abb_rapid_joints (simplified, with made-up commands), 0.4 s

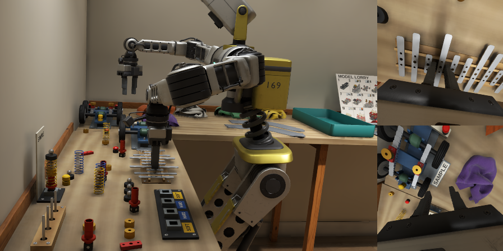R joints 112 74 -111 88 -84 91 -124, 430 -459 151, 0 0 -100, -68 -73 0, 44. L joints 81 56 -103 134 -107 79 -95, 296 184 23, 0 0 -100, 8 -100 0, 21. Torso joints 370. Base. Camera 291 1311 384, -8 -98 -21, -100 6 7
T_ROB_R: MoveAbsJ [112.1,74.3,-110.8,87.9,-84.0,90.6,-124.4], v10, fine, tool0;
T_ROB_R: g_MoveTo 44.1;
T_ROB_L: MoveAbsJ [81.3,56.0,-102.9,133.9,-107.5,79.3,-95.0], v10, fine, tool0;
T_ROB_L: g_MoveTo 21.1;
Set_torso [369.7];
Set_base [0.0,0.0,0.0];

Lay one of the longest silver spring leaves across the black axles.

T_ROB_L: g_MoveTo 0.1;
